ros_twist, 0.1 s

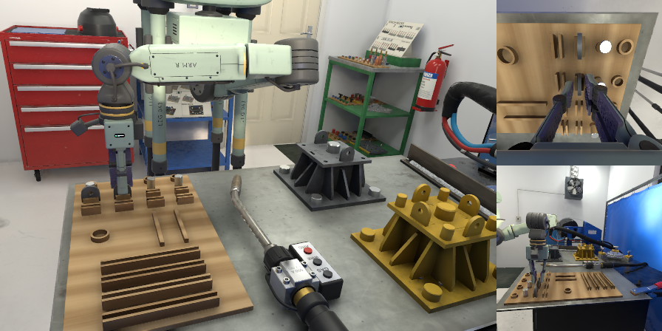R 527 -283 62, 0 0 -100, -100 1 0, 20. Base. Camera 1265 -314 432, -84 36 -40, 36 93 8

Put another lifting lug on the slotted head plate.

twist: {linear: {x: 0.000, y: 0.000, z: -0.009}, angular: {x: 0.00, y: 0.00, z: 0.00}}
gripper: {position: 0.000}
cmd_vel: {linear: {x: 0.000, y: 0.000}, angular: {z: 0.00}}
